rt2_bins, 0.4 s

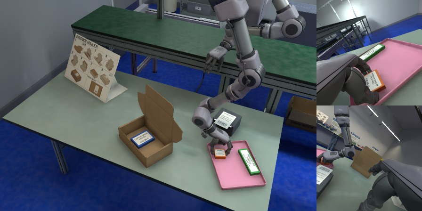R 114 -74 242, 7 36 -93, 34 87 36, 96, tips 15 -12 123, 26 105 124, 5 106 125, -11 40 66, -27 38 60. L -84 268 20, -14 16 -98, 89 44 -5, 48, tips 15 -12 124, 23 -75 125, 5 -75 125, -11 -40 59, -27 -38 54. Base. Camera -235 1233 1112, 35 -67 -65, -88 -48 1

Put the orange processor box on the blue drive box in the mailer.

0 128 128 128 128 128 128 0 128 128 128 128 128 128 128 128 128 128 128 128 128 128 128 128 128 134 128 128 128 166 128 128 128 128 128 128 128 128 128 128 127 126 128 127 125 128 128 128
